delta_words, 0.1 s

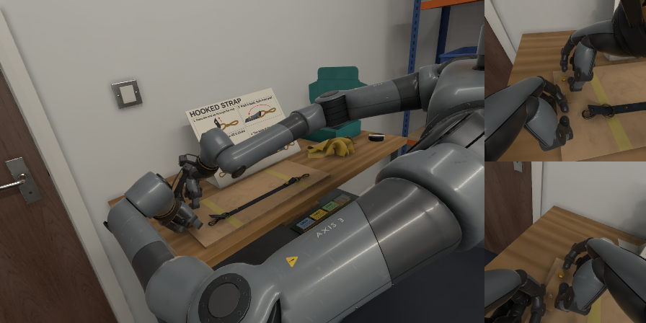R -217 409 682, -24 93 -27, -59 8 81, 13, tips 18 26 107, 26 67 109, 6 44 75, -13 40 66. L -183 422 603, 51 83 23, 70 -24 -68, 0, tips 18 -36 107, 25 -57 109, 6 -43 75, -13 -40 67. Base. Camera 456, -6 39 92, 99 14 0

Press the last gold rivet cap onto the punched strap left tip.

R left 1 down 1 away 1 tipaway 0 open 1t500500501i500501500m500500499r500500500 L right 0 open 1t500501500i500500500m500500500r500500500 B500500500
